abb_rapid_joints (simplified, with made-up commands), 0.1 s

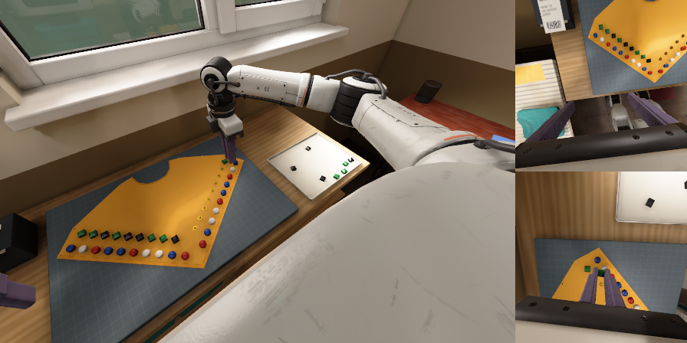R joints 75 38 -75 79 -103 94 -45, 543 -248 875, 0 0 -100, -99 11 0, 15. L joints 104 59 -81 126 -71 102 -110, 340 230 1040, 0 0 -100, 0 -100 0, 128. Torso joints 357. Base. Camera 132 -47 1323, 52 -39 -76, -60 -80 0
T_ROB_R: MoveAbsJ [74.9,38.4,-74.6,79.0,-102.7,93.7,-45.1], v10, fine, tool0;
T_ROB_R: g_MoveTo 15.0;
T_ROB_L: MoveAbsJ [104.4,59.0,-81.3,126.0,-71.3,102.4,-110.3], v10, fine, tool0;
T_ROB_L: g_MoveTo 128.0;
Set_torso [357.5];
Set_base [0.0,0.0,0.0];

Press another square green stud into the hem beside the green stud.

T_ROB_R: MoveAbsJ [75.8,33.9,-75.5,74.1,-103.2,93.2,-50.5], v200, fine, tool0;
T_ROB_R: g_MoveTo 0.0;
T_ROB_L: MoveAbsJ [104.4,59.0,-81.2,126.0,-71.3,102.4,-110.3], v10, fine, tool0;
Set_base [-0.1,0.0,0.0];
